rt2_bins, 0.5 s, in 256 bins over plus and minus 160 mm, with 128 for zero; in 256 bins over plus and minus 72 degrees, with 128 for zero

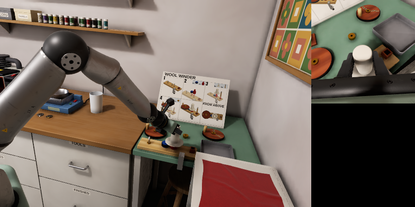R 719 -102 894, 81 0 -59, 1 -100 1, 36. Base. Camera 77 -615 1338, 65 67 -37, 74 -67 8

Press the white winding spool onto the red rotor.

0 128 128 140 128 128 128 194 128 128 128
